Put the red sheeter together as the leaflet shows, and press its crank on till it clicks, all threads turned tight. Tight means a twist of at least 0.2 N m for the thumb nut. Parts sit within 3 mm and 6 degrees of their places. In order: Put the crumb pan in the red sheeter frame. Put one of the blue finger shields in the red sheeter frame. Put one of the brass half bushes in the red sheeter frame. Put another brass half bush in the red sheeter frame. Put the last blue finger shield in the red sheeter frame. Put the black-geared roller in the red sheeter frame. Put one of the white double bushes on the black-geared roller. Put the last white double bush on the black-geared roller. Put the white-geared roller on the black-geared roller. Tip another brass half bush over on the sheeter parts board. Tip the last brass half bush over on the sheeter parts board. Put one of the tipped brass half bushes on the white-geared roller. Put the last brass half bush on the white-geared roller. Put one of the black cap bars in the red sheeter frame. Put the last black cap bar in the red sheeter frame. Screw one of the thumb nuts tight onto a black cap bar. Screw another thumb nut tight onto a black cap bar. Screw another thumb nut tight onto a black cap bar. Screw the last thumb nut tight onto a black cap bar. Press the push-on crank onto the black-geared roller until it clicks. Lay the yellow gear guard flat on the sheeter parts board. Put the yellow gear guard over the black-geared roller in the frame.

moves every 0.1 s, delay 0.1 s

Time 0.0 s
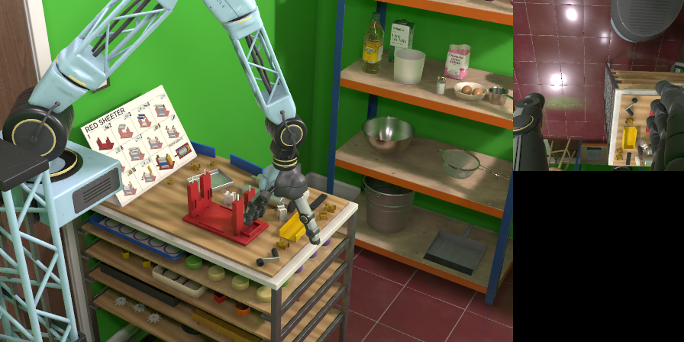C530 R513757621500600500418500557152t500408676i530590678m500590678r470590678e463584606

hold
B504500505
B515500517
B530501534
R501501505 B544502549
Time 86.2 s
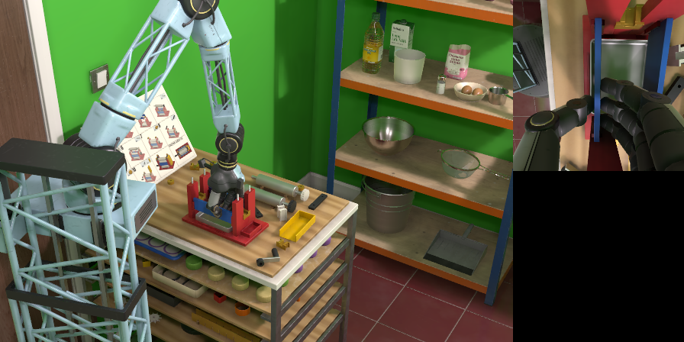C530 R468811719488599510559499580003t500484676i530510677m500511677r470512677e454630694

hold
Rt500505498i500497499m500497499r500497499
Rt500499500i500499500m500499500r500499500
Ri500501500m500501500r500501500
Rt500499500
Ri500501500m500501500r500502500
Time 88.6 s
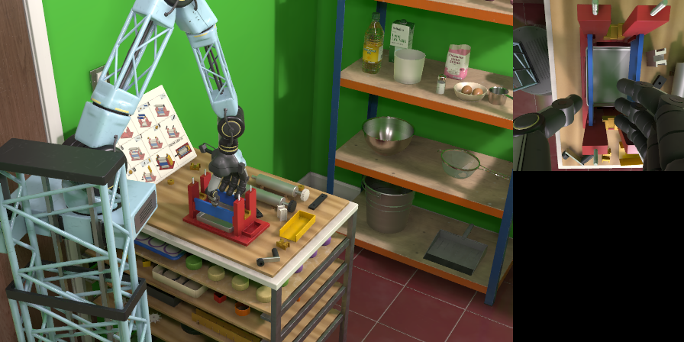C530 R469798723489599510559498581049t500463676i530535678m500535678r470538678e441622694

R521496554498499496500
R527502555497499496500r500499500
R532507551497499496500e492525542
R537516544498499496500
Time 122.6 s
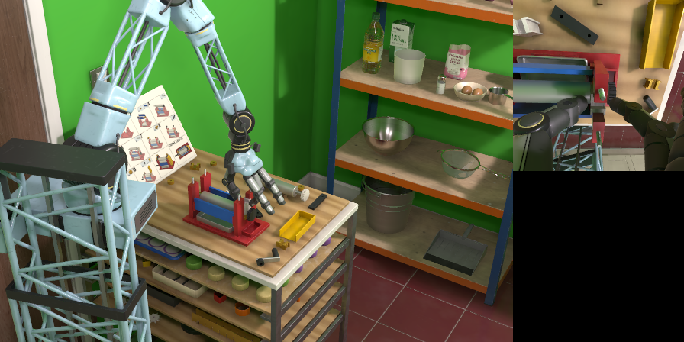C530 R486800719506600498583494445032t500472676i530619662m500526677r470617663e436626704

Ri500502498r500505496
Ri500505496r500505496
R500498500t500497500i500505496m500503500
R500491500
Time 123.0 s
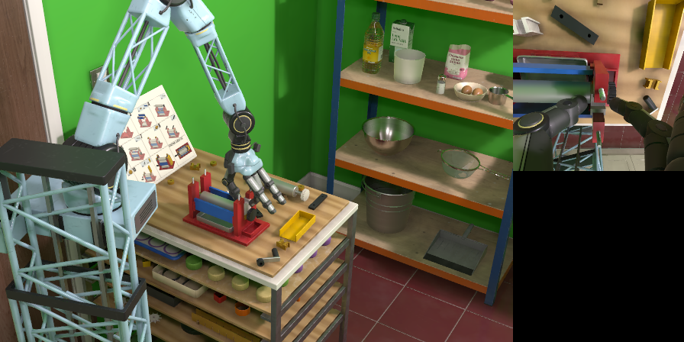C530 R486800719506600498583494445032t500472676i530622660m500527677r470623659e436626704

R499482500
R499472502500499500500
R498465506t500499500
R495463516500498500500
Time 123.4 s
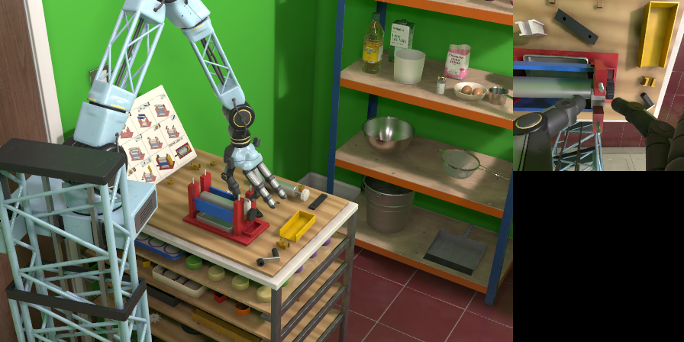C530 R486794719506600498584494445037t500469676i530624658m500529678r470624657e431622702

R491466527500497500500
R487473541499495501500
R485483550499493501500
R484500552499493501500
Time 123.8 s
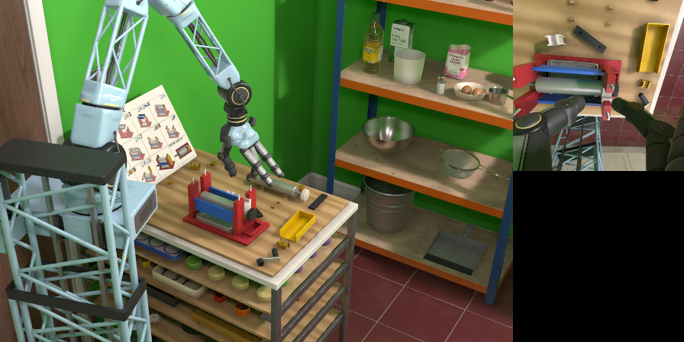C530 R483780729506600499586495449038t500468676i530623658m500529678r470624657e419617699

R485516548499494500500
R487535540500495500500
R489548533500496500500
R492556526501497500500
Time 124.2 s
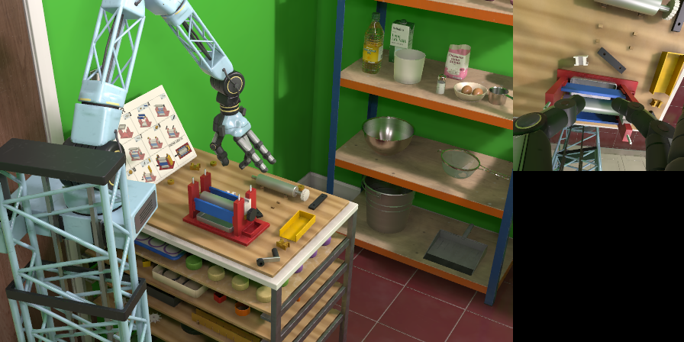C530 R476785748505600497590494457038t500468676i530623658m500529678r470624657e416623710

R493556524501497500500
R494548519501497500500
R495536514
R497520507501499500500
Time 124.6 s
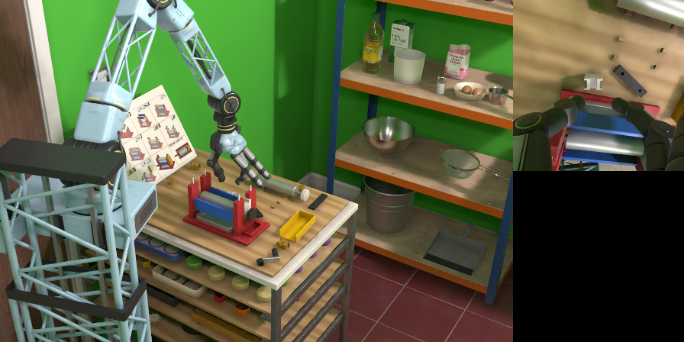C530 R473807758505600497592494461038t500468676i530623658m500529678r470624657e422637726

hold
R501500499
hold
hold
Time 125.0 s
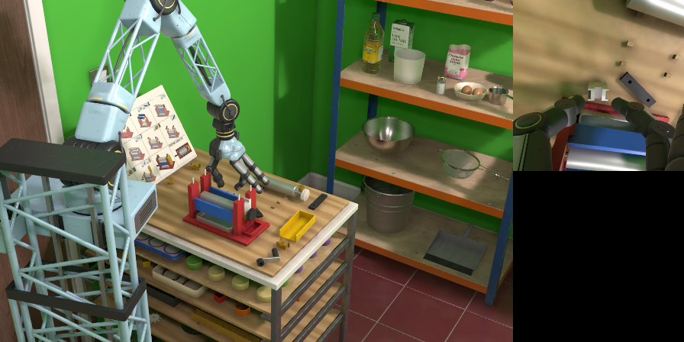C530 R472812760505600498592495462038t500468676i530623658m500529678r470624657e424641729

R500510500
R500519500
R501523500
R501518500501500501500
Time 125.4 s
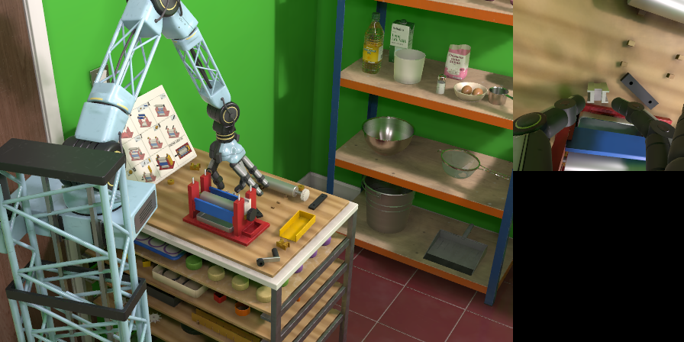C530 R472815760505600498592495462038t500468676i530623658m500529678r470624657e426643730

R500510499
hold
hold
hold
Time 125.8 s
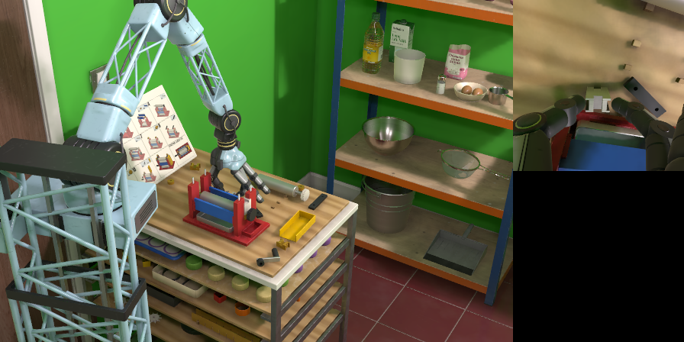C530 R472820760504600499592496462038t500468676i530623658m500529678r470624657e430646731

Rt500503500m500498500
R500500501t500505500m500494500
Rm500491500
Rt500504500m500496500
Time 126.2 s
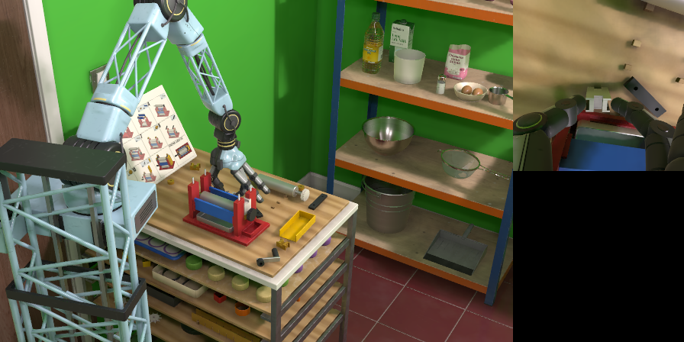C530 R472820760504600499592496462034t500470676i530623658m500528678r470624657e430646731

Rt500504500m500496500
Rt500501500m500500501
Rt500505499i500499500m500492498r500498502
Rt500509497i500496503m500483494r500494505
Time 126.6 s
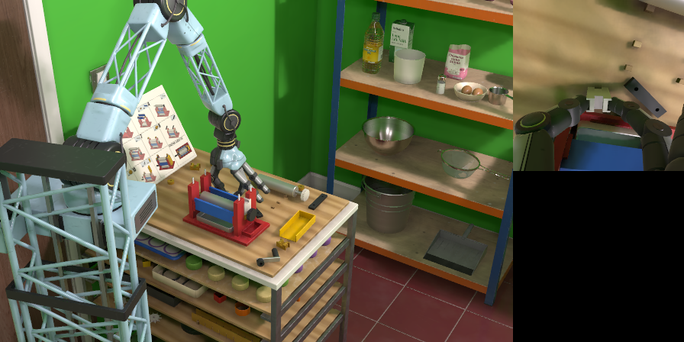C530 R472820760504600499592496462026t500474676i530623658m500523678r470624657e429646731

Rt500513495i500493506m500478491r500493506
Rt500513495i500493505m500480492r500492506
Rt500514495i500494504m500480492r500492506
Ri500495503r500492506
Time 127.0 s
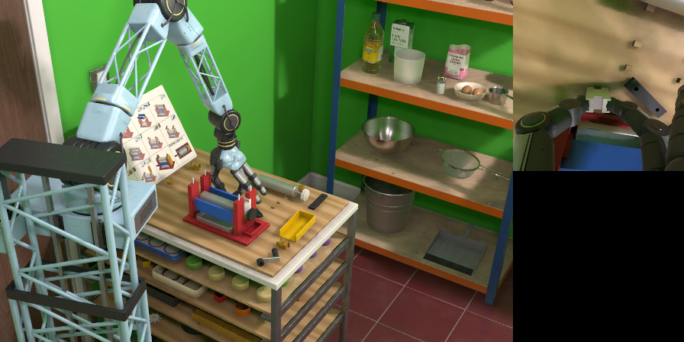C530 R472820760504600499592496462022t500475675i530613667m500520677r470616664e429646731

Ri500492505r500492505
Ri500492505r500492505
Ri500492505r500492505
Ri500494503r500492505
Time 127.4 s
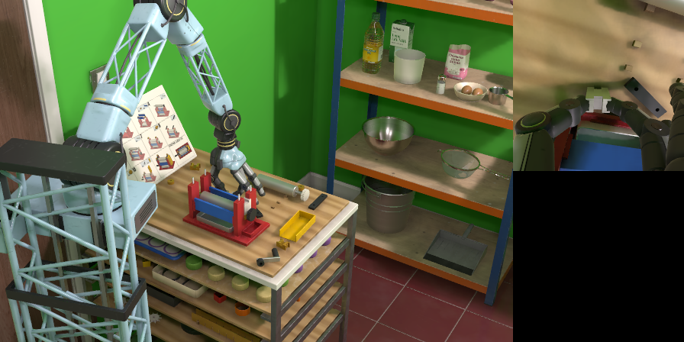C530 R472820760504600499592496462021t500475675i530605672m500520677r470607670e429646731

hold
R500499500
R500493500i500497501
R498487502500499500500i500496502
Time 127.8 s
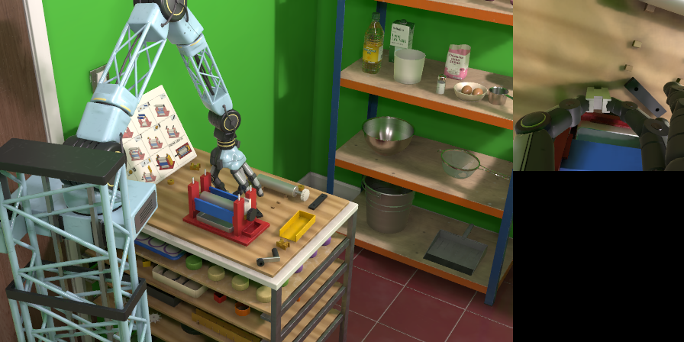C530 R472820760504600499592496462021t500475675i530600674m500520677r470600675e429646731

R494484510500493499500
R488486520500486499500
R480492534499477500500
R475497541499472500500
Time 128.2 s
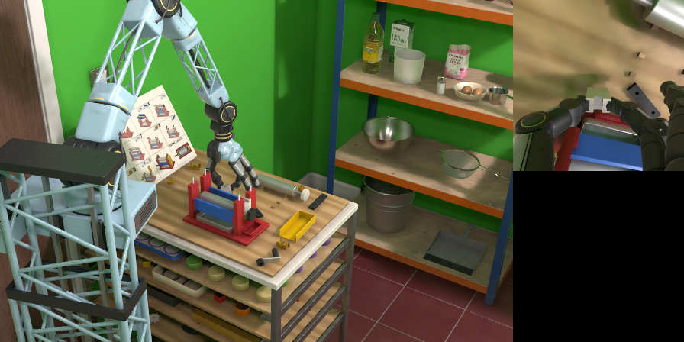C530 R469814765505600500596495474021t500475675i530596676m500520677r470600675e425643730

R477503538499474500500
R483505529500480500500
R491504515500489500500
R497501505501496500500
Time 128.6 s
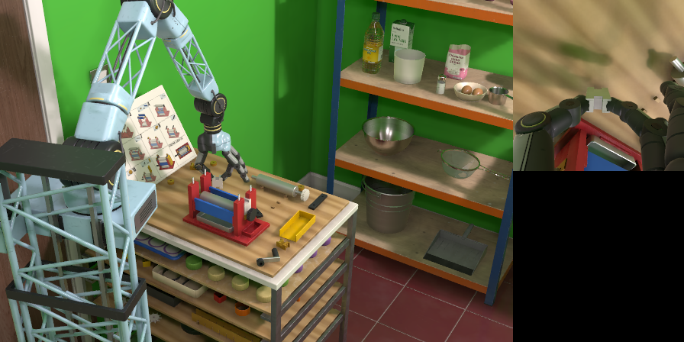C530 R460815779505600500600495507021t500475675i530596676m500520677r470600675e420646734

hold
hold
R500500500
hold
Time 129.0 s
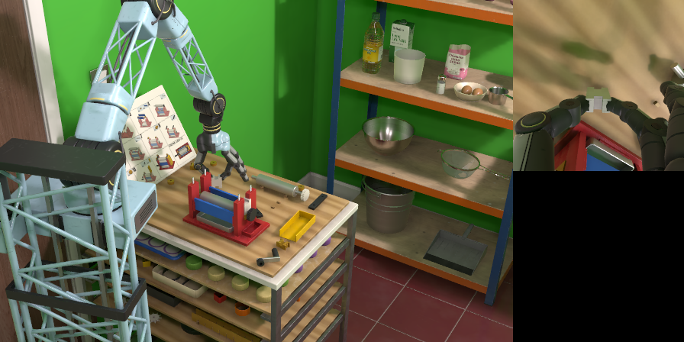C530 R460815780505600500600495508021t500475675i530596676m500520677r470600675e420646734

R500501500
R501505500
R501510500
R501514500
R501513500500499501500
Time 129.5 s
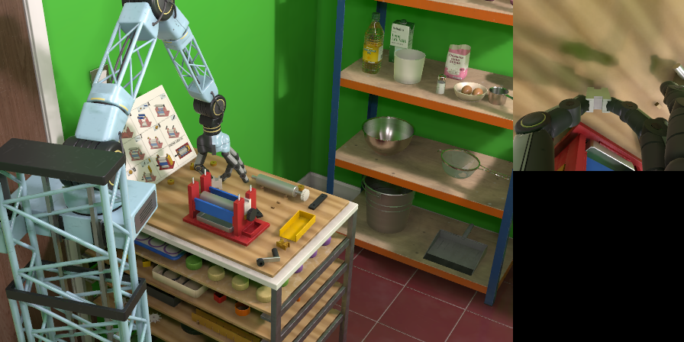C530 R460817780505600500600495508021t500475675i530596676m500520677r470600675e421647735

R501509500
R501503500500500500500
hold
hold
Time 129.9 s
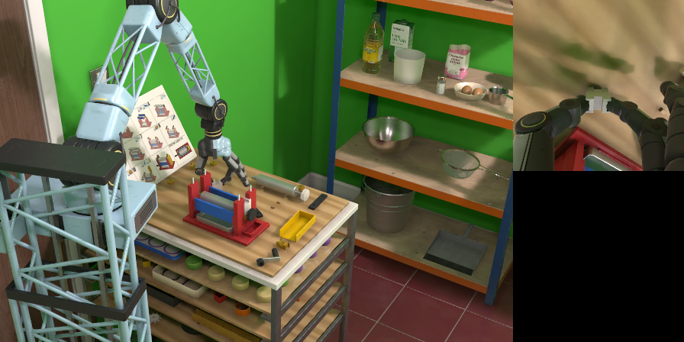C530 R460821780504600500600496509021t500476675i530596676m500520677r470600675e423650737

hold
Rt500507498m500490497
Rt500501500m500499500
Rt500499500m500501500
Rt500499500
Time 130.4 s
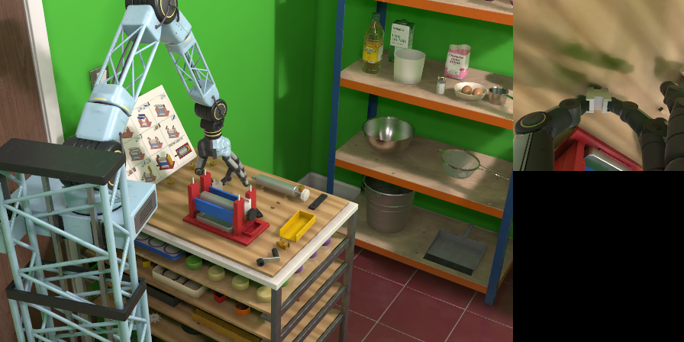C530 R460821780505600500600495508023t500475675i530596676m500521677r470600675e423650737

Rt500499500
Rt500499500m500501500
Rt500495500i500502499m500505500r500502499
Rt500490500i500515492m500511500r500513492
Rt500490500i500517490m500511500r500518488
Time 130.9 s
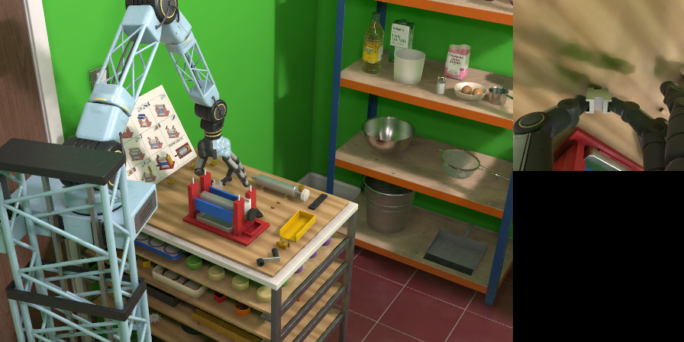C530 R460821780505600500600495508028t500473675i530596676m500524677r470600675e423650737

Rt500495500i500516490m500506500r500517488
Ri500513490r500512491
Rt500501501i500512490r500508493
Ri500509492r500505495
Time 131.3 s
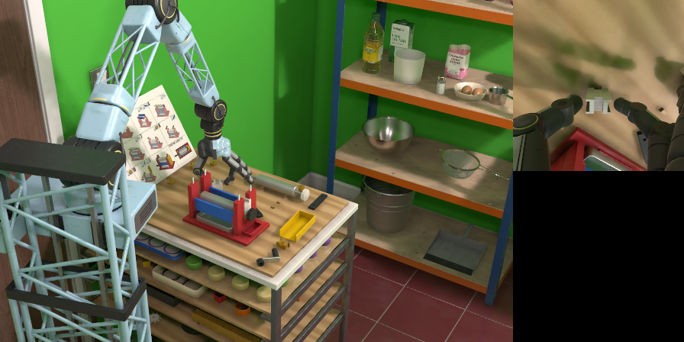C530 R460821780505600500600495508045t500465675i530615665m500533677r470619662e423650737

Ri500506495
Rm500500501r500505496
Rr500505496
hold
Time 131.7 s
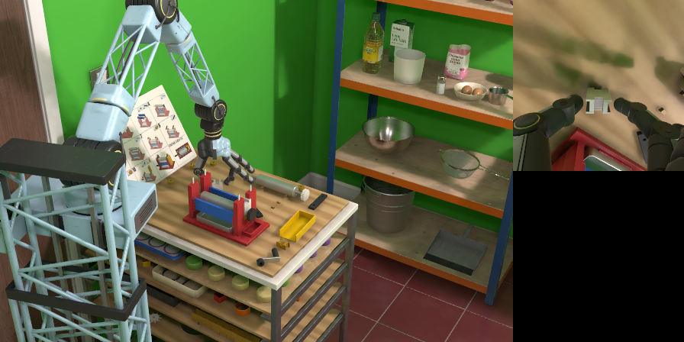C530 R460821780505600500600495508044t500465676i530624657m500533678r470620662e423650737

R500498500t500502500m500498500r500503497
R500491500t500504500m500495500
R500483500500499500500t500507498i500498502m500490497r500499500
R500475500500495500500t500502500i500501500m500499500r500501499
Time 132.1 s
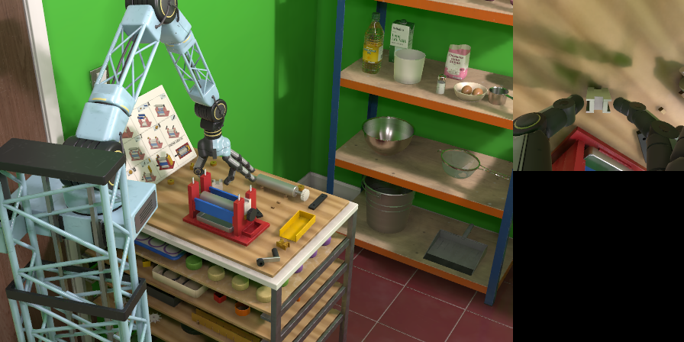C530 R460820780505600500600495508041t500467676i530625657m500532678r470624658e422649736

R500472499500489501500t500503499i500501500m500497499e502480482
R500476500500479501500t500500501m500502501e510482480
R501484499500471501500e517487482
R500493500500463501500e521493485
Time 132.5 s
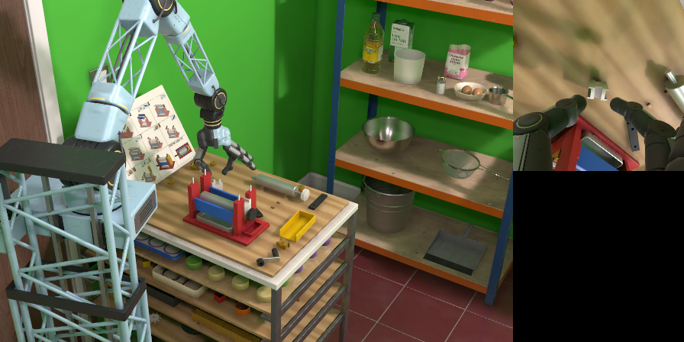C530 R460810780504600501597496523034t500470675i530625657m500527677r470625657e423642730

R500498500500460501500e525496485
R501500499500458501500
R501500499501459500500
R501500500502459500500
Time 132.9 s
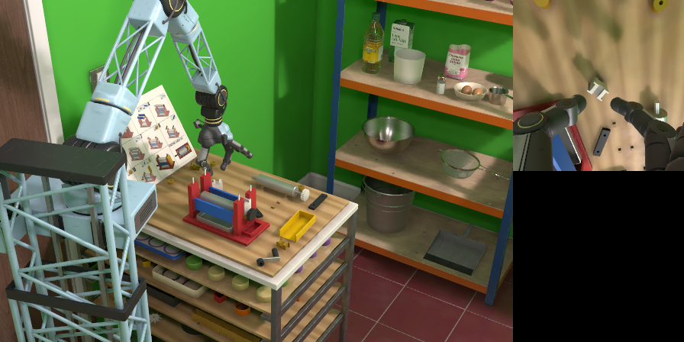C530 R460808780502600503571496570035t500470676i530625657m500528678r470625657e432640724

R500501500502459500500
R501503499501461500500
R501505499501465500500
R500508500501473500500
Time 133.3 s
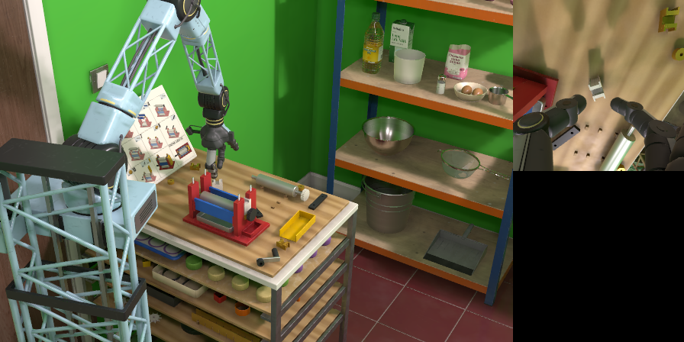C530 R461808780500600506521494598035t500470676i530625657m500528678r470625657e442640719

R500510500501482500500
R500508499501491500500
hold
hold
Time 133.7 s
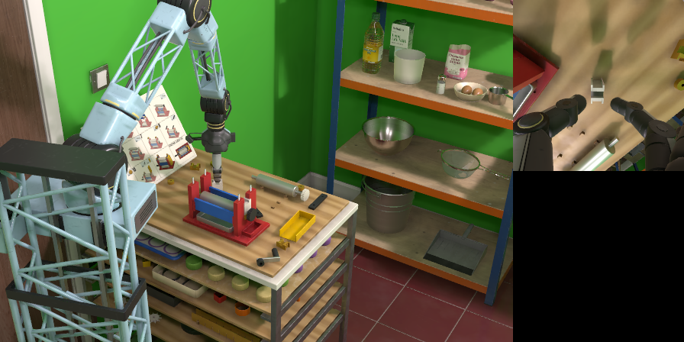C530 R461812780499600507492493599035t500470676i530625657m500528678r470625657e448643717

R500499500
hold
R500505500
R500514500499500500500
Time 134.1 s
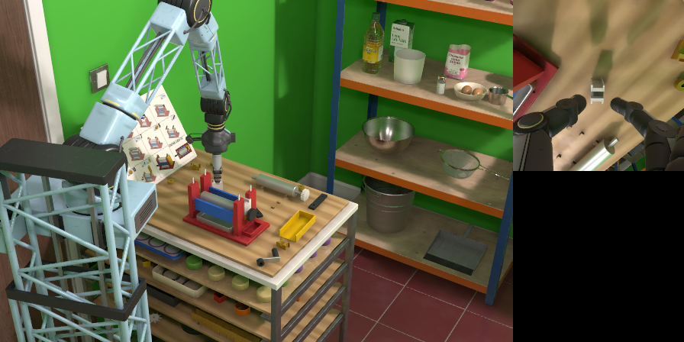C530 R461812780499600507492493599035t500470676i530625657m500528678r470625657e448643717

R500521501
R500520501
R499514500
hold
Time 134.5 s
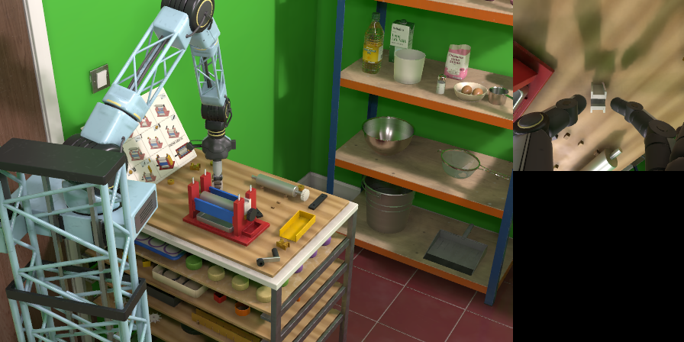C530 R461819780499600506492494600035t500470676i530625657m500528678r470625657e449648721

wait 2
R500500500
Rt500503499m500499500
Rt500506499m500495500
Rt500509499m500492500
